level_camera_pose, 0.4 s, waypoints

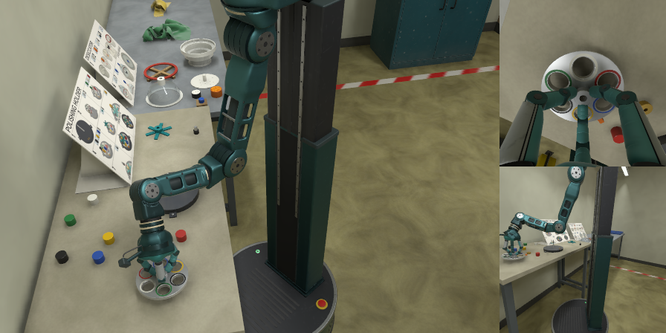R -279 966 694, -3 100 -4, -27 3 96, 23, tips 0 -19 151, 18 10 152, -17 10 151. Base. Camera 1018, -3 65 76, 100 4 0
R430741423497600496473503596023t500500500i500500500m500500500 B500500500

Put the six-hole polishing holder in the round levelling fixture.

R433732440482597481493518598008t500529482i464479469m536479470
